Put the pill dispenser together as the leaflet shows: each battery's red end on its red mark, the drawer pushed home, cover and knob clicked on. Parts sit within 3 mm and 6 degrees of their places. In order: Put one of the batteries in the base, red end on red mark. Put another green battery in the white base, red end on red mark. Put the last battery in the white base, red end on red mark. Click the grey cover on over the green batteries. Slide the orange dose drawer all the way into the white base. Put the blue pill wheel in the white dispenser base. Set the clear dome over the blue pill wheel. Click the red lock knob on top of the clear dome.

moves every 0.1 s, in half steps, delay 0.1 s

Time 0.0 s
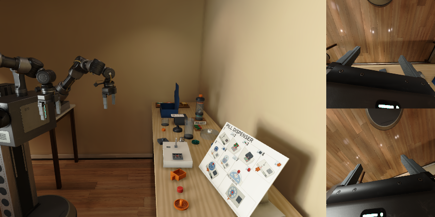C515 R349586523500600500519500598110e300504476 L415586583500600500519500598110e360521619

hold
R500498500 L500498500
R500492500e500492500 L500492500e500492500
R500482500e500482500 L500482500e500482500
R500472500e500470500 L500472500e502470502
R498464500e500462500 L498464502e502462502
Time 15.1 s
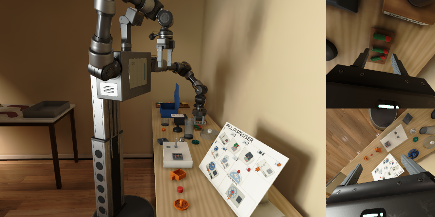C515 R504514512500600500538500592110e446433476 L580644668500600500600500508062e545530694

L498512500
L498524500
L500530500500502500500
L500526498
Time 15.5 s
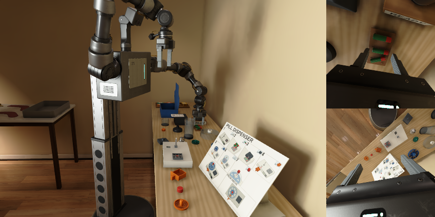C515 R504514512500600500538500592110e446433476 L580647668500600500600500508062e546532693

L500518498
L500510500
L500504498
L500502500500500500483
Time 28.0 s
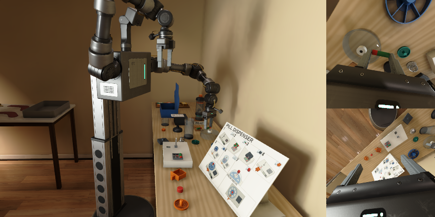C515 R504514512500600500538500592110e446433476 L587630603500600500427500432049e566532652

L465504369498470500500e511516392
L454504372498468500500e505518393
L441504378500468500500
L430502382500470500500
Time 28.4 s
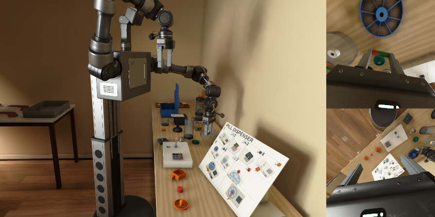C515 R504514512500600500538500592110e446433476 L579631578500600500443500418049e568535631

L418504392500470500500
L410504398500470500500e484510405
L403504403500468500500e480504398
L403502405500468500500e473506399
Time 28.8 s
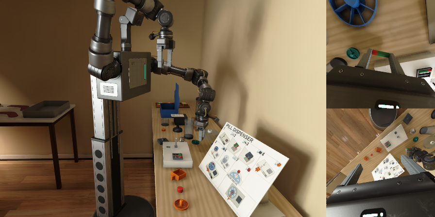C515 R504514512500600500538500592110e446433476 L562632557500600500461500408049e565538612

L400502407500468500500e468500398
L400502407500470500500e460502396
L400502407500470500500e452496392
L402504407500470500500e444500395
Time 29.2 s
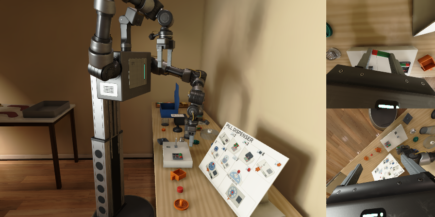C515 R504514512500600500538500592110e446433476 L543633539500600501481500402049e558539591

L409506414498470500500e440506402
L419510425500474500500
L440516445500480500500
L462518466500486502500
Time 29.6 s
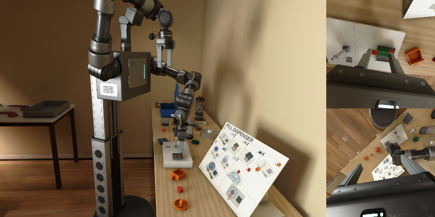C515 R503514512500600500538500592110e446433476 L527635523500600501499501400049e547541574

L483514484
L497506495498498500500
hold
hold
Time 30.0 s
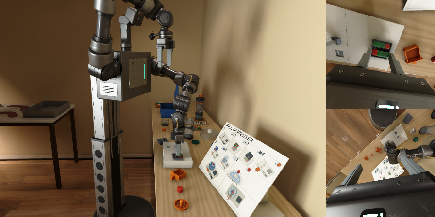C515 R504514512500600500538500592110e446433476 L525636521500600500502500400049e545543573

hold
L498510500
L498520500
L500524500
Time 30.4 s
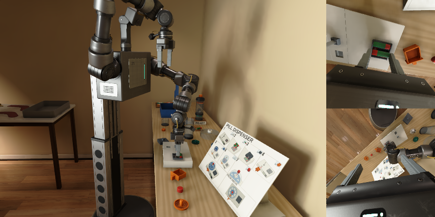C515 R503514512500600500538500592110e446433476 L525638521500600500502500400049e544544573

L502518500
L500510502
hold
L500500500
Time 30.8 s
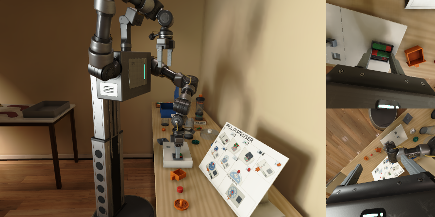C515 R504514512500600500538500592110e446433476 L525641521500600500502500400049e544545573

L500500500
hold
L500500500500500500510
hold
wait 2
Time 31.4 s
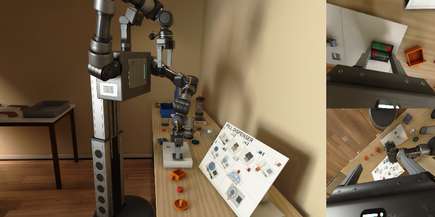C515 R504514512500600500538500592110e446433476 L525641521500600500502500400059e544545573

L502492502
L505480505500498500500
L521472516500490500500
L542474533500480500500
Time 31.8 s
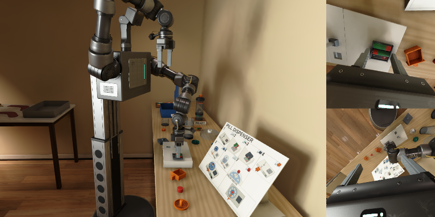C515 R503514512500600500538500592110e446433476 L526638522500600500504500400059e546544574

L567480552500470500500
L589488567500462500500
L601494577500456500500
L608496583500452500500
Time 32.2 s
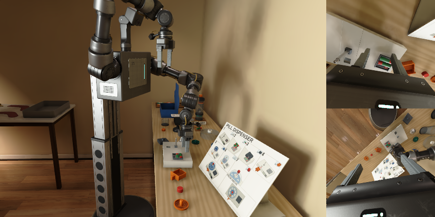C515 R504514512500600500538500592110e446433476 L542635534500600500528500404059e556542588

L608498583500452500500
L606496582500452500500
L603496584500452500500
L603496588500450500500e528488585
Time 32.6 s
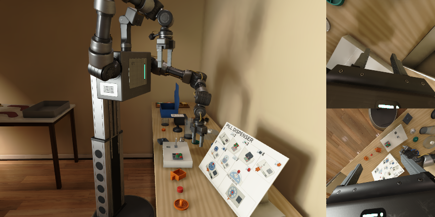C515 R504514512500600500538500592110e446433476 L562634551500600500557500418059e563541606

L599498595500452500500e523488586
L589498604500452500500e521488590
L576498611500452500500
L564496617500452500500
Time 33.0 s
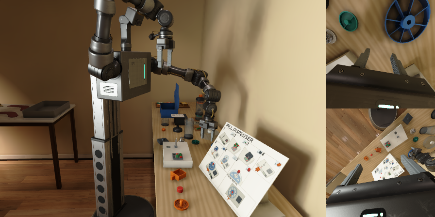C515 R504514512500600500538500592110e446433476 L580634571500600500581500441059e567539624

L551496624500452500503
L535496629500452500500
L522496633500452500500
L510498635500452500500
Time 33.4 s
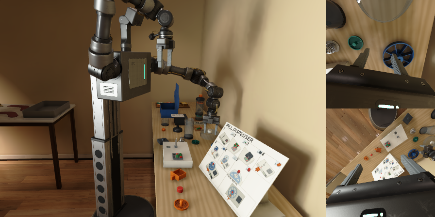C515 R504514512500600500538500592110e446433476 L588633596500600500596500470062e566539647

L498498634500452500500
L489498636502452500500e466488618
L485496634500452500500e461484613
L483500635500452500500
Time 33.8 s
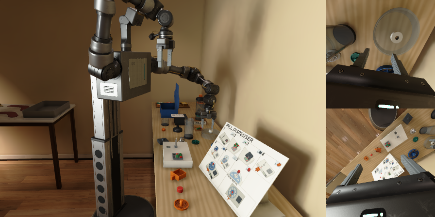C515 R504514512500600500538500592110e446433476 L586633622500600500600500503062e560537670

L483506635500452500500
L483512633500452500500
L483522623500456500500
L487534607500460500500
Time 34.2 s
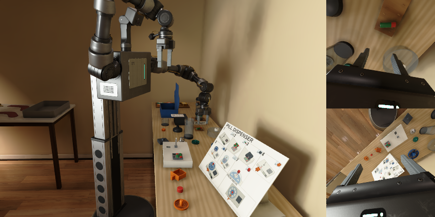C515 R504514512500600500538500592110e446433476 L582635648500600500594500534062e548536689

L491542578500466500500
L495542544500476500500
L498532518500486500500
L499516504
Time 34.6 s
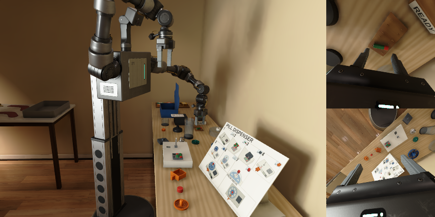C515 R504514512500600500538500592110e446433476 L581643659500600500586500551062e544538694

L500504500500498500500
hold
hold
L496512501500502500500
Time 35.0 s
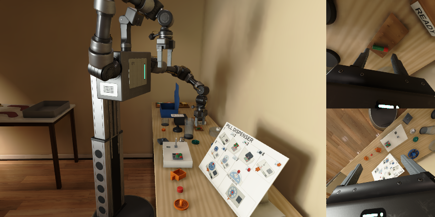C515 R504514512500600500538500592110e446433476 L581643660500600500586500551062e544539694

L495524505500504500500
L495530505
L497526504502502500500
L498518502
